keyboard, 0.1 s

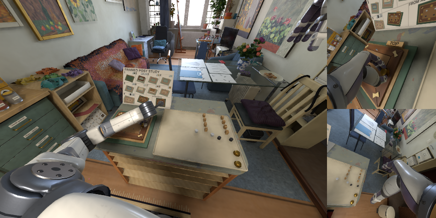R 373 56 339, 0 100 0, 42 0 91, 96, tips 15 -12 123, 21 106 124, 4 106 125, -13 107 122, -28 104 102. L -133 539 469, 1 100 0, 69 0 -72, 19, tips 15 -27 124, 24 -61 126, 6 -61 126, -10 -40 66, -21 -39 60. Base. Head 25 41. Camera 599, 0 66 75, 100 0 0

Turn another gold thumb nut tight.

L> e1 x17 thumb 0 -3 -1 index 0 1 0 middle 0 1 -1 ring 0 0 -2 little 0 0 -1
